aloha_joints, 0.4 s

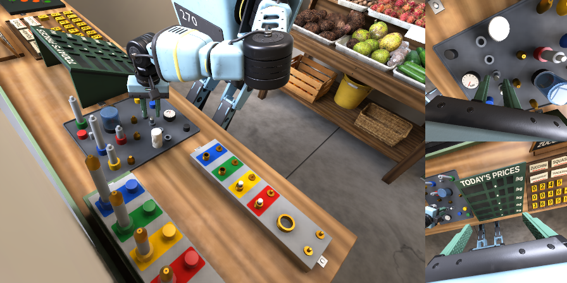R joints 139 38 -77 97 115 -114 67, 438 -193 374, 0 0 -100, 0 -100 0, 110. L joints 120 40 -108 115 89 -76 129, 435 167 55, 0 0 -100, 81 -58 0, 28. Torso joints 433. Base. Camera 739 676 575, -53 -43 -73, -72 68 12
[2.103, 0.703, -1.883, 2.015, 1.554, -1.322, 2.247, 0.25, 2.427, 0.667, -1.343, 1.697, 2.014, -1.996, 1.168, 1.00, 0.433, 0.000, 0.000, 0.000]

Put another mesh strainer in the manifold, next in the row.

[2.085, 0.700, -1.890, 2.009, 1.534, -1.309, 2.247, 0.25, 2.427, 0.667, -1.344, 1.697, 2.014, -1.996, 1.168, 1.00, 0.433, 0.000, 0.000, 0.000]
